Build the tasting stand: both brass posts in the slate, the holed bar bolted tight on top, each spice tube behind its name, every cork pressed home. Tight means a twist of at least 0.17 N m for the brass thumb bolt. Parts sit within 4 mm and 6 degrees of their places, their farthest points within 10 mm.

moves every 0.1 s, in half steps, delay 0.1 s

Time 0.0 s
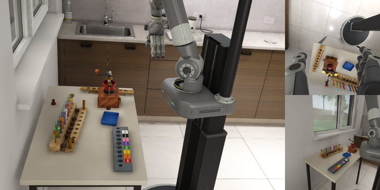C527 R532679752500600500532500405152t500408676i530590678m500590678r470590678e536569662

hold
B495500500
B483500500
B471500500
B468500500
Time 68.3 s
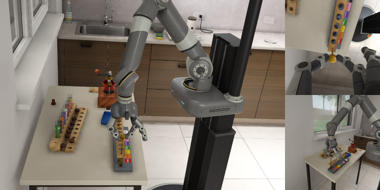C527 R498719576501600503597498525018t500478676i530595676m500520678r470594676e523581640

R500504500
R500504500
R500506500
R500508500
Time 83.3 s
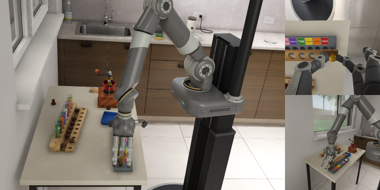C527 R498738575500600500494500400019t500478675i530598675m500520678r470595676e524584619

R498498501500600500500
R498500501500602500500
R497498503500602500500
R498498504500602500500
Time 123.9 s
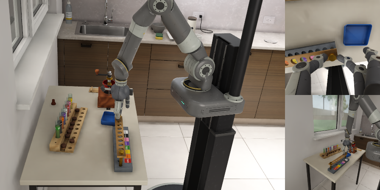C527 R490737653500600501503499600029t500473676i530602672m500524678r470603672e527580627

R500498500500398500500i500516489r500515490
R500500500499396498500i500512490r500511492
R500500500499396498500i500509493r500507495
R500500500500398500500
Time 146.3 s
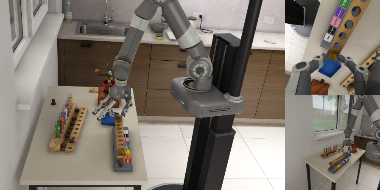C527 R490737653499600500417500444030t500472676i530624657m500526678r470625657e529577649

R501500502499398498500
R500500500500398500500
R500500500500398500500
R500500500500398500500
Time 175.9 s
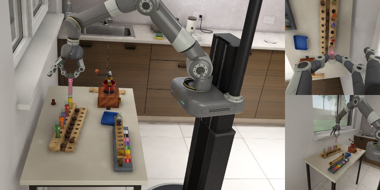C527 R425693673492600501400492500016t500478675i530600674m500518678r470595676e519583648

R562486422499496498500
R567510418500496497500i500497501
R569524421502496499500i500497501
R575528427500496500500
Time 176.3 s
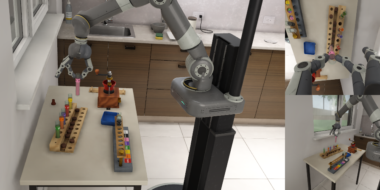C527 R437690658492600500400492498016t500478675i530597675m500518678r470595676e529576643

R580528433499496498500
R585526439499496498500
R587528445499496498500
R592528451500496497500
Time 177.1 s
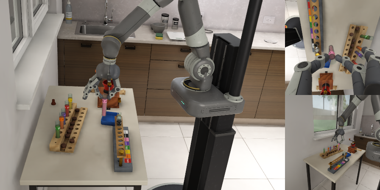C527 R475702633492600500401492492016t500478675i530595676m500518678r470595676e552565638

R578536474499498498500
R556536482
R529528491
R510516497
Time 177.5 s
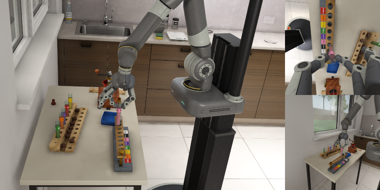C527 R492710628492600500401492490016t500478675i530595676m500518678r470595676e557563637

R502504499
hold
hold
R497502497500500497500
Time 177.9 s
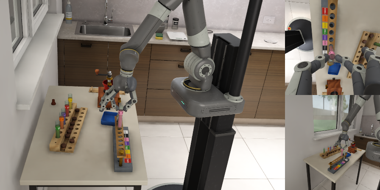C527 R493712627493600500401493490016t500478675i530595676m500518678r470595676e556564637

R498506494
R496510495
R499516498
R500526500
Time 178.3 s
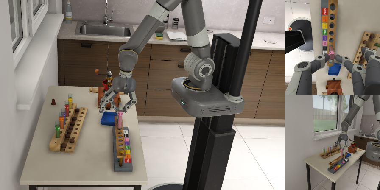C527 R493714626494600500401494490016t500478675i530595676m500518678r470595676e553565635

R501534502
R500544500
R500550500
R500546500
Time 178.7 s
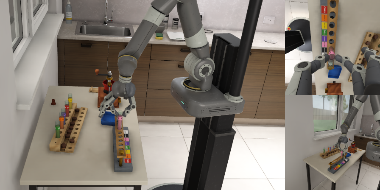C527 R493721626494600500401494490016t500478675i530595676m500518678r470595676e547567634

R500536500
R501526502
R500520500
R500516500
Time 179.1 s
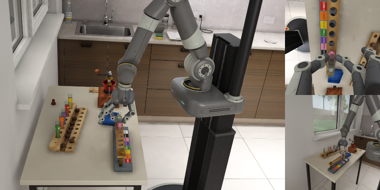C527 R493730626494600500401494490016t500478675i530595676m500518678r470595676e539571632

R500510500
hold
hold
hold
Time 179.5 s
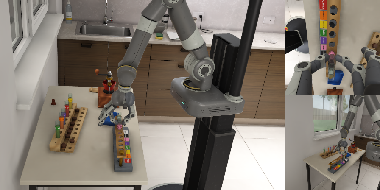C527 R493732626494600500401494490016t500478675i530595676m500518678r470595676e537573631

Rt500508497m500487495
R500500500t500503499m500496498
Rt500499500m500501500
Rt500498500m500502500
Rt500496500m500502500
Rt500496500m500503500
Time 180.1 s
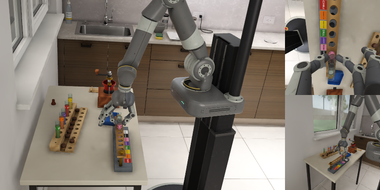C527 R493732626494600500401494490020t500477675i530595676m500520678r470595676e537573631

Rt500495500i500514493m500506500r500514492
Rt500497500i500520489r500520489
R500496500i500520488r500520488
R498478501i500515489r500515489
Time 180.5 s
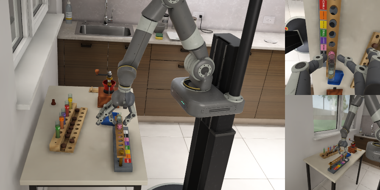C527 R493732626494600500401494490031t500472675i530613666m500526678r470613666e537572632

R494456502i500510492r500510492
R480432507i500507494r500507494
R459422513500502500500
R433440520500504500500r500502498
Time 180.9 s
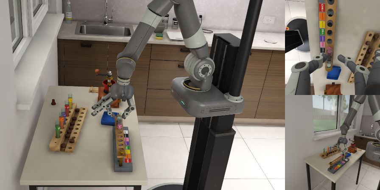C527 R489720627493600500401493490031t500472675i530623658m500526678r470623658e544568634

R410466526500506500500e473512499
R397492529500506497500i500501499
R397508529500504500500
R398514531501504502500
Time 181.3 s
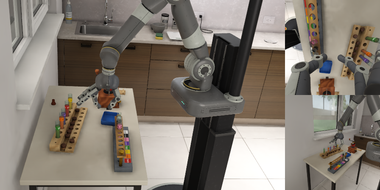C527 R470715633495600500400495494031t500472675i530624657m500526678r470624657e541570635

R399512532501506502500
R398514531498506501500
R398514531500506503500
R398514531500506503500
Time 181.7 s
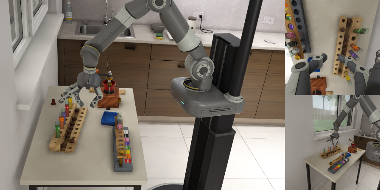C527 R447718640495600500400495498031t500472675i530625657m500526678r470624657e525580636

R399516530500504503500
R401522528500504503500
R410526526
R437528519500502503500
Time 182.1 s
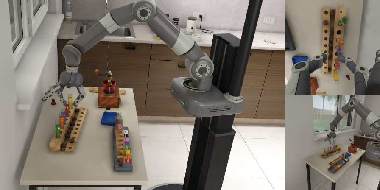C527 R425722647494600500400494502031t500472675i530625657m500526678r470624657e510593638

R466528510
R487516503
hold
hold
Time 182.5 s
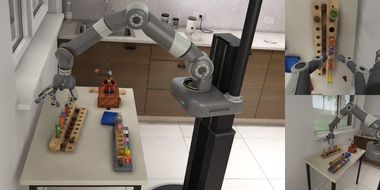C527 R418726649494600500400494503031t500472675i530625657m500526678r470624657e503601640

hold
R502514499
R500526500
R500530500
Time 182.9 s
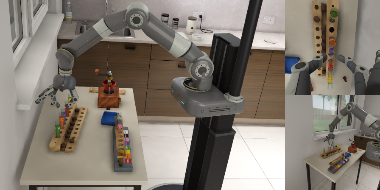C527 R418728649493600500400493503031t500472675i530625657m500526678r470624657e503602639

R500526500t500503500m500496500
R502522499t500507500m500493500
R500516500t500503500i500498501m500495499r500499501
R498508501i500500501m500498500r500501500
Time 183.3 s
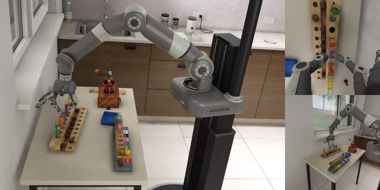C527 R418734649493600500400493502022t500476675i530624657m500521678r470624657e501605640

Rt500504500m500496500
hold
R502500499t500501500i500501500m500500501
Rt500502499i500499501m500495498r500499500
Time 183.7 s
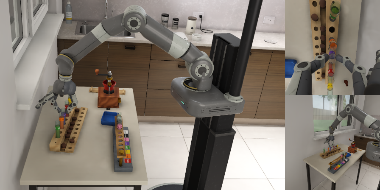C527 R418734649493600500400493503020t500477676i530624657m500520678r470624658e501605640

Rt500505498i500493506m500489496r500497503
R500498500t500509496m500484493r500494505
R500482500i500492506m500485494r500493506
R500460500t500510496i500492506m500485494r500492506
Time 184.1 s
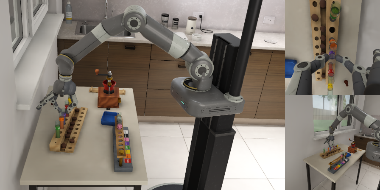C527 R418734649493600500400493503017t500478675i530619662m500518677r470618663e501605640

R501444502t500510497i500492506r500493505
R506434500i500492505m500484494r500495503
R521424490i500492505
R540422482i500492505
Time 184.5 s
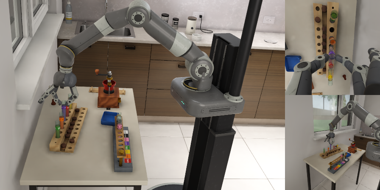C527 R419721649493600500400493503017t500478675i530608669m500518677r470605672e505599639

R565436474502496499500i500492505
R581458469502494499500i500492504r500505497
R588476465
R591486463499496498500
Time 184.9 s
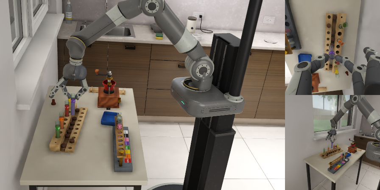C527 R434709642492600500400492500017t500478675i530599675m500518677r470604673e518585637

R596492462499494498500t500511496i500497501
R594492463500494497500
R594492463500496497500
R593492464500496497500
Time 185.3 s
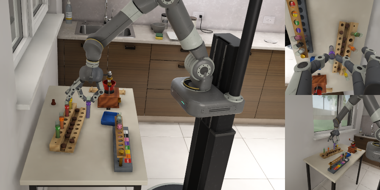C527 R455707634492600500400492496017t500478675i530595676m500518677r470608671e533574635

R594492463500496497500
R593492461500496500500
R591496463500494500500
R591502465500494497500
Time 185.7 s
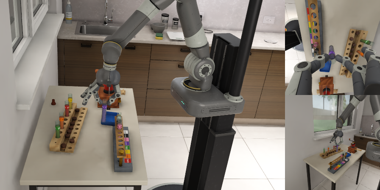C527 R478705625492600500401492492016t500478675i530595676m500518677r470608670e552565635

R582514467
R569524471
R544530481499498498500
R519530492
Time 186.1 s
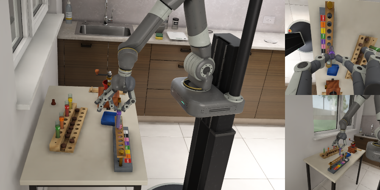C527 R492709619493600500401493491016t500478675i530595676m500518677r470608670e558563635

R504518499
hold
hold
R502500499
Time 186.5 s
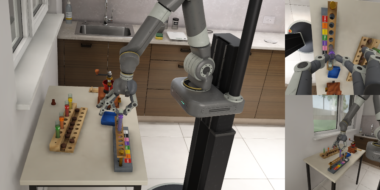C527 R494712618493600499401493490016t500478675i530595676m500518677r470608670e556564634

R499504496
R500510497
R500516500
R500524500
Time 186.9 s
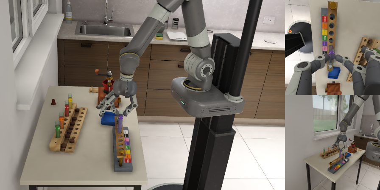C527 R494714618493600499401493490016t500478675i530595676m500518677r470608670e555565633

R500534500
R500544500
R500550500
R500546500
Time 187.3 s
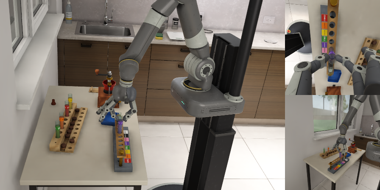C527 R494724618493600499401493490016t500478675i530595676m500518677r470608670e545569629

R500536500
R500526500
R500520500
R500516500
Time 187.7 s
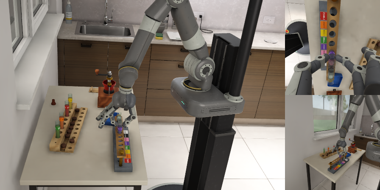C527 R494730618493600499401493490016t500478675i530595676m500518677r470608670e540571628

R500510500
R500504500
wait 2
Rt500505498m500492497
R501498502t500499500m500499500
Rt500498500m500501500
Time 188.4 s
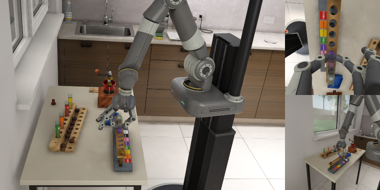C527 R494732618493600499401493490017t500478675i530595676m500518677r470608670e538573627

Rt500497500m500502500
Rt500497500m500504500
Rt500497500
Ri500508496m500504500r500505497
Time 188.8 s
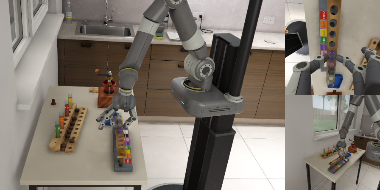C527 R494732618493600499401493490023t500475675i530595676m500521678r470608670e538572627

R500496500t500498500i500519490m500503500r500511492
R497480500i500520488m500503500
R497460500t500498500i500517488r500506495
R490436501i500512491r500505495
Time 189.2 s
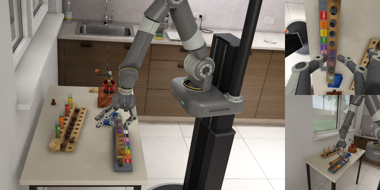C527 R494730618493600499401493490029t500473675i530611668m500525678r470616665e540572628

R477418501i500508493r500507494
R457418499502502499500i500504496r500507494
R438428500i500501499
R418452498502502499500i500503497
